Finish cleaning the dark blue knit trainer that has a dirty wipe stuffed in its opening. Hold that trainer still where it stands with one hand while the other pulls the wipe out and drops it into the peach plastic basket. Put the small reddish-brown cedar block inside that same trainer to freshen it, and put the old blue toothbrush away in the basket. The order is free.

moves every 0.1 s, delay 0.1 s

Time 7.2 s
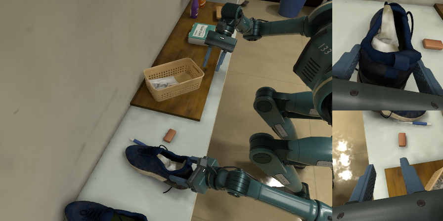C547 R542650441467576443407484532037e601650518 L511690362428548551558501581080e621666308

R497519470504517491500e486501470 L526499546501514500500
R497519471504517492500e487501468 L526500545501513500500
R497519471504517492500e488499468 L526500544501513500500
R497519471504517492500e489498466 L525501542501512500500
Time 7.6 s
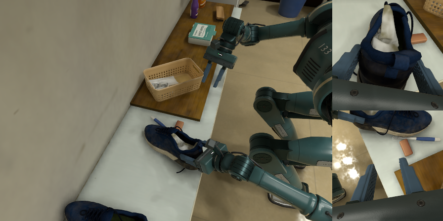C547 R540658428466584457416494554037e595650506 L522690381439548564573501569080e621667309

R497519471504517492500 L523502537501510500500
R498518471504517493500 L525506538503512497500
R498518473504516494500 L525512538503514494490
R498515476503515495500 L521513533503512494490
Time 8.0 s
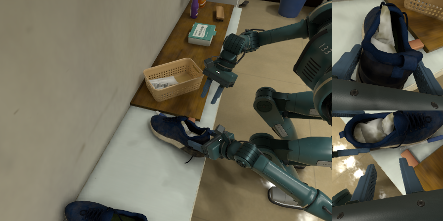C547 R539667415467590471432499573037e590649491 L530689393441546567577506563080e622671312

R498510483502511496500 L517512525503511495490
R499506490501507498500e498495488 L511510518502510497490
R499503495e498495496 L511508515503509495490
L511507515504508494490
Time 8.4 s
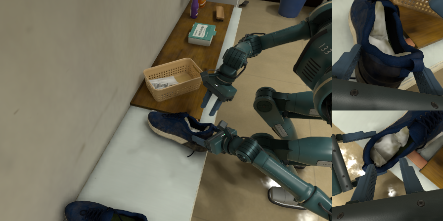C547 R538671408468593479445500584037e589647481 L534692400444547569579506560081e623674315

R500500500 L510507515
hold
hold
hold
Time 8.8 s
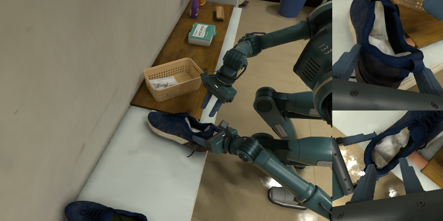C547 R538672407468593479445500584037e588646481 L535692400443547568579506562081e624675316

L508506512505509494500
L507507509507508495500
L504506504509506495500
L502505499510503496500
L500504495510501497500
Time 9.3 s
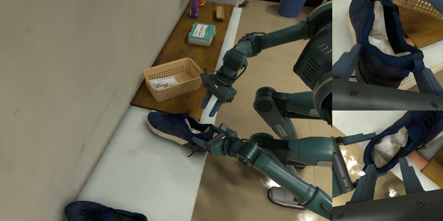C547 R538672407468593479445500584037e589646481 L535693399444543571579502561081e625674315

L498503492509499498500
L496503491507499499500
L496503491504499500500
L498503495501499501490
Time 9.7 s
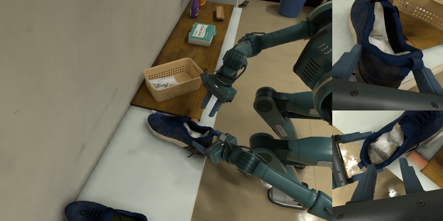C547 R538672407468593479445500584037e589646481 L534695396445536575578492562079e626671312

L499502497500499501490
L499502498499499500490
hold
hold
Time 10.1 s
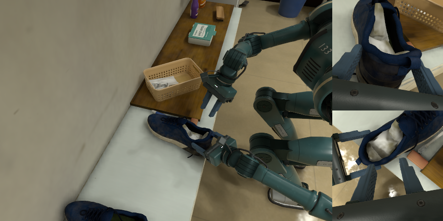C547 R538672407468593479445500584037e589646481 L533695395444535575578491562079e627671312

hold
L500502499499500501521
hold
L500500500
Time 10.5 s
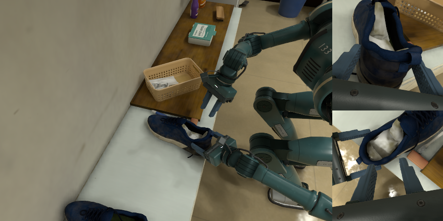C547 R538672407468593479445500584037e589646481 L533695395444535575578492562087e627671312

hold
R499501499500498500500 L500500500499498499500
R497502498500495500500 L499501501498497499500
R495503495499491500500 L498502503497494499500
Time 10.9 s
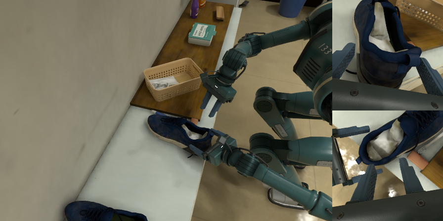C547 R538672407469593479444500583037e588646481 L533695395443536574577492564100e627671312

R492504493499487501500 L498503504496491499500
R490505492498484502500 L497504504495488499500
R490506492498483502500 L496504504494486499500
R491506493498484502500 L496504503494487499500
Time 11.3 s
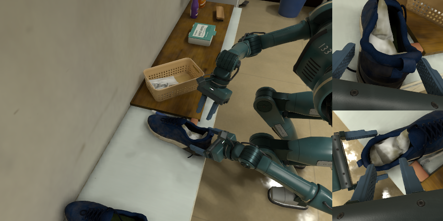C547 R534674404472592471428500570037e588646480 L532697396433542562567495574100e632679321

R492504493498486502500 L497503502494489499500
R494503495498490502500 L498502502496492499500
R496502497499494501500 L499501501498495499500
R498501499499497500500
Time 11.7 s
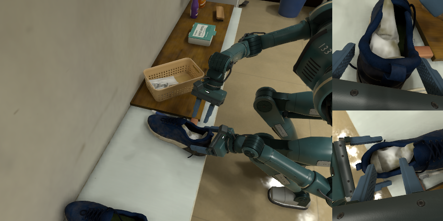C547 R531676402476590464417500555037e588645479 L531698397426547549555500584100e637689337

hold
hold
hold
L499500500500500500460
L499500500500500500460
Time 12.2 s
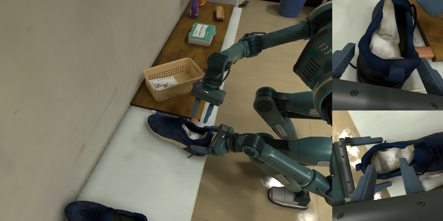C547 R531676401476590463416500554037e588645479 L531698397426547548554500584100e638689339

L500500500500500500460
L501500500500500500460
L500500500500500500460
L500500501500500500490
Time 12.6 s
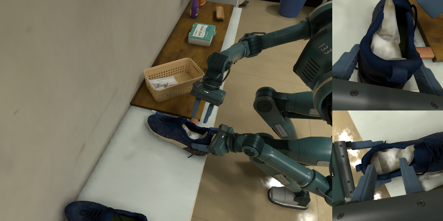C547 R531676401476590463416500554037e588645479 L531698397426547548554500584080e638689339

L500500500500500500490
L500500500500500500490
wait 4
R499506499501500500500
R498514497502500499500
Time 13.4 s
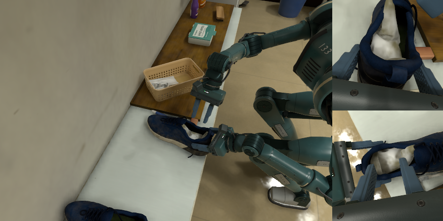C547 R531676401476590463416500554037e588645479 L531698397426547548554500584080e638689339

R498523495503500498500
R498529495504500498500
R497530495503500498500
R498526496502500499500
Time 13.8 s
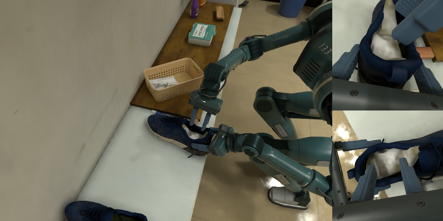C547 R530686400479592467416500554037e589646475 L531698397426547548554500584080e638689339

R498522497
R498520497
R498520497
R498519498500501500500
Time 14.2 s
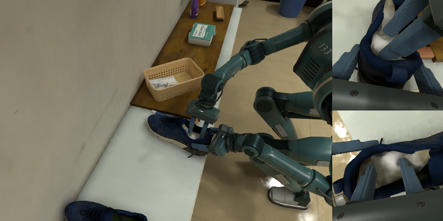C547 R529696398480593469416500554037e590649471 L531698397426547548554500584080e638689339

R499516498
R499513498500500500500
R499508499
hold
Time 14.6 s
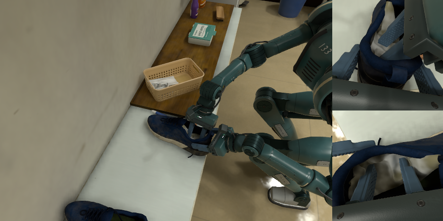C547 R528703397479593469416500554037e591651469 L531698397426547548554500584080e638689339

hold
R500499500500500500490
R500499500500500500490
R500500500500500500490
R500500500500500500490
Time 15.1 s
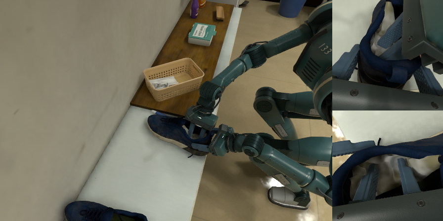C547 R528703397479593469416500554028e591651469 L531698397426547548554500584080e638689339

R500500500500500500490
R500500500500500500491
R500500500500500500492
hold
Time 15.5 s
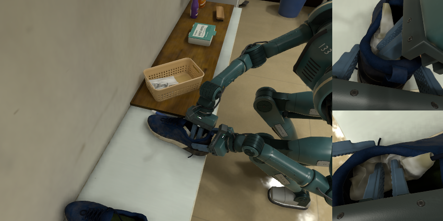C547 R528703397479593469416500554009e591651469 L531698397426547548554500584080e638689339

R500500500500500500495
hold
hold
hold
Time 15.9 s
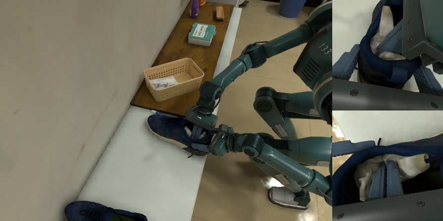C547 R528703397479593469416500554002e591651469 L531698397426547548554500584080e638689339

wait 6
R500493502
R501486503e499499504
R502479504
R503475505
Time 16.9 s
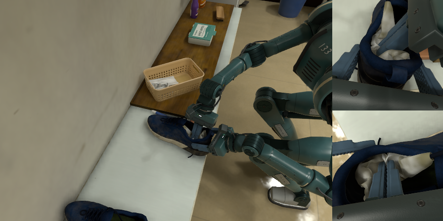C547 R528700398479593469416500554002e591651470 L531698397426547548554500584080e638689339

R502471506
R502469506
R503464506
R504460506
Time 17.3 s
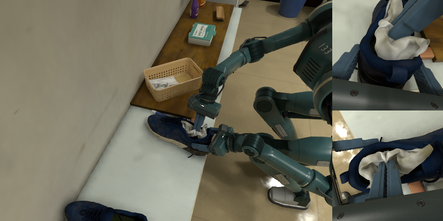C547 R529688400479593469416500554002e589647474 L531698397426547548554500584080e638689339

R504459506
R503461505
R503471504
R502482502e498494499
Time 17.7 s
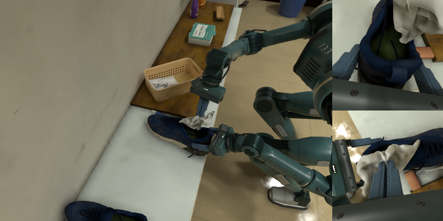C547 R531670403479593469416500555002e586640477 L531698397426547548554500584080e638689339

R500491501
R500497500
hold
hold
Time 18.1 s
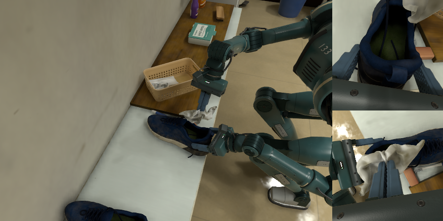C547 R531665403479593469416500555002e586638477 L531698397426547548554500584080e638690339

hold
hold
hold
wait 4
R498498506500499500500
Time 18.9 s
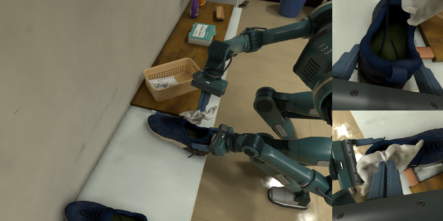C547 R531665403480593469416500554002e586638477 L531698397426547548554500584080e638690339

R496496513500497501500
R492494526500494502500
R489493536500492503500
R486494545500490503500
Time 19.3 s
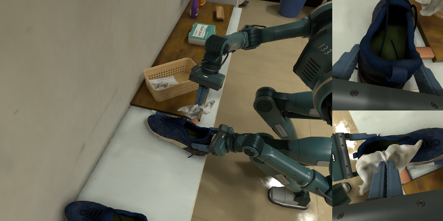C547 R529664411480592467413498549002e586638481 L531698397426547548554500584080e638690339

R485495548500489503500
R484496551500489504500
R484498550500489504500
R484500550500489504500
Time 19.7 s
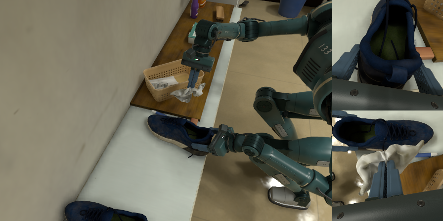C547 R523662432480591464406493535002e587637495 L531698397426547548554500584080e638690339

R484501550500489504500e506500522
R484501550500488504500e507499520
R484503550500488504500e506496518
R484504550501489505500e505495516
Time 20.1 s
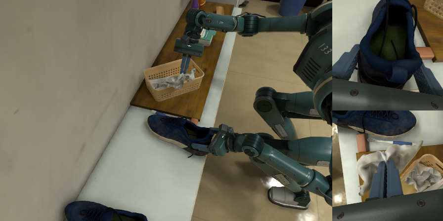C547 R516662454481590461402488518002e590637505 L531698397426547548554500584080e638689339

R485506550501489505500e503495512
R485511548500489505500
R486516545500490504500
R489525534500493503500
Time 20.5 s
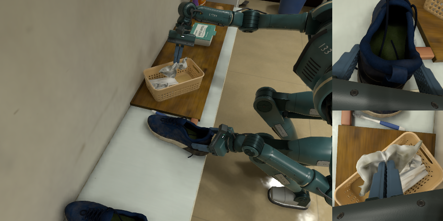C547 R510666475481589458402481502002e592635511 L531698397426547548554500584080e638689339

R492533522500495503500
R496539511
R499537503
R500528500
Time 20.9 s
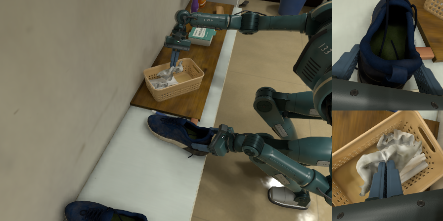C547 R508680484482588456403478496002e592637511 L531698397426547548554500584080e638689339

R500519499
R499509499
hold
hold
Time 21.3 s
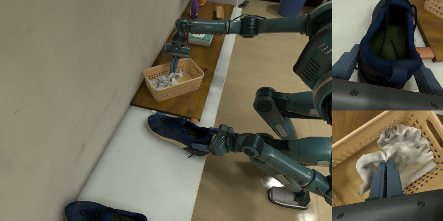C547 R508687484482588457403478496002e593641509 L531698397426547548554500584080e638689339

hold
R500500501500500500540
R500500501500500500540
R500500500500500500540
hold
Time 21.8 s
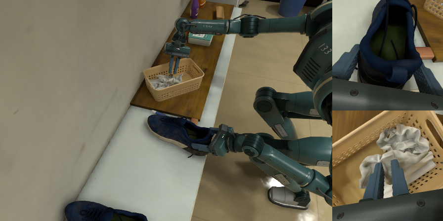C547 R508687484481588457403478496017e593640509 L531698397426547548554500584080e638689339

hold
hold
hold
hold
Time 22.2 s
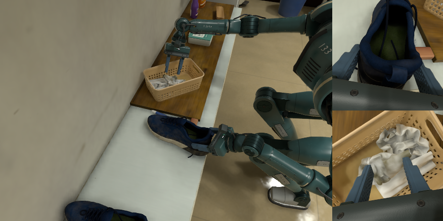C547 R508687484481588457403478496048e593640509 L531698397426547548554500584080e638689339

R500499500
R501493501
R503486504500501500522
R508478511500506499500
R515474516500511498500
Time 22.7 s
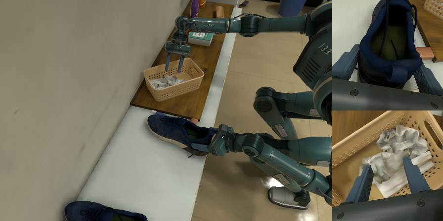C547 R508684484481588457403478497052e593640511 L531698397426547548554500584080e638689339

R520478519499516498500
R523485520499518497500
R523490521499519497500 L498499495
R523491520499519497500e524510524 L495497489500499500500
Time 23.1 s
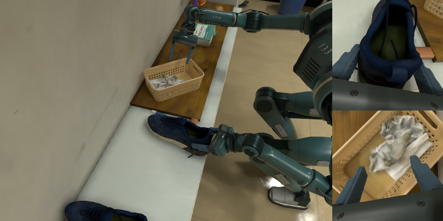C547 R516675492475589461404481518070e602642524 L531698397426547548554500584080e638689339

R523492520499519498500 L490495479499497500500
R523491520499519498500 L485494472500496500500
R523491520498520498500 L481495466501496501500
R523492520497519498500 L478497462500496502500
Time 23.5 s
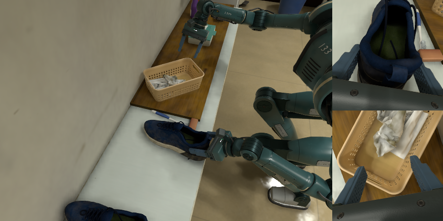C547 R526671500467589469412484545070e613646534 L527697390425548545552500586080e635688334

R523492520497519498500 L477498460500496502500e488487477
R523492519497519499500 L476499460500495501500
R523491520497519500500 L476499460500495501500
R523491520497519500500 L476499459500496501500
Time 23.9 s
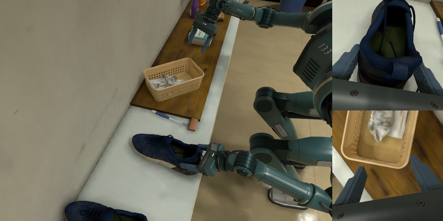C547 R537667508461589475429487569070e624646542 L517696373422547541547500588080e629682325

R523491520497519499500 L476499459500496501500
R523491520496519500500 L476499459500495500500
R523492520496519500500 L476499460500495500500
R523492520496519501500 L474500461500496501500
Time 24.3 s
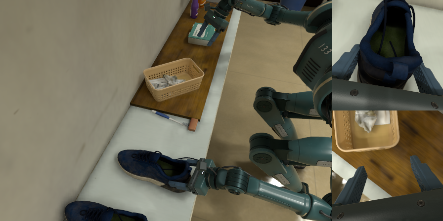C547 R547663517454587484452491587070e636645548 L506696356420547537542500591080e623677318

R523491520496518501500 L470501464499496501500
R523491520496518501500 L467501470499496500500
R522492518496517501500 L467502478500496500500
R519493516496516501500 L471504484
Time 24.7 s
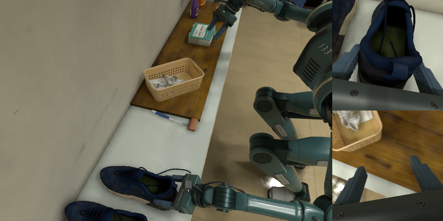C547 R557659525449586492478496597070e649642553 L494696341418547533538500593080e613672315

R514495512497512501500 L479505491500498500500
R509497508499507501500 L487505495
R504499504500503500500 L494504498
L498502499
